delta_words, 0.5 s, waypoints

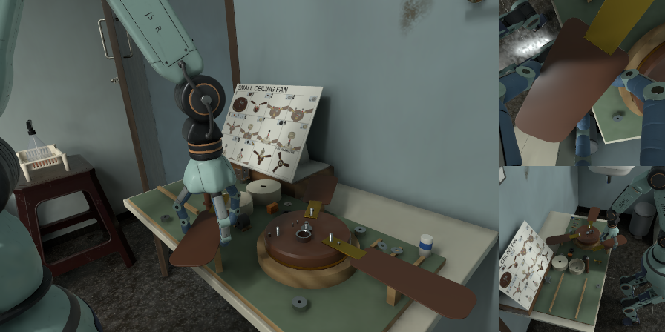R -91 316 520, -1 100 0, 99 1 -14, 80, tips 0 -59 146, 34 23 146, -37 24 146. Base. Camera 1198, -3 35 94, 100 8 0

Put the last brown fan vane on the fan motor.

R down 5 near 1 cw 2 close 15t500507500i498496500m502496500 B500500500
